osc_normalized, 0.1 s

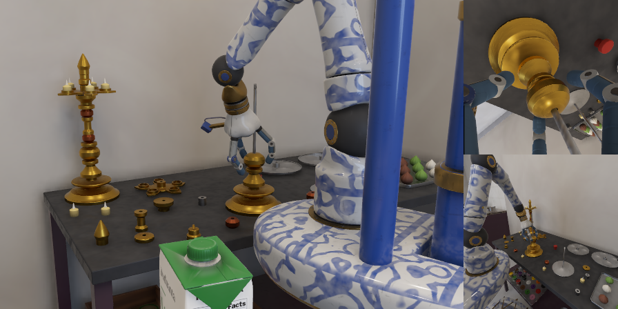R 399 -124 129, 0 -37 -93, 1 -93 37, 73, tips 0 -44 146, 39 21 147, -40 20 146. Base. Camera -339 850 443, 62 -75 -24, -77 -64 0

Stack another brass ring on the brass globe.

[0.000, 0.000, 0.000, 0.000, 0.000, 0.000, -0.07, 0.000, 0.000, 0.000, 0.000, 0.000, 0.000, 0.000, 0.000, 0.000, 0.000, 0.000, 0.000]
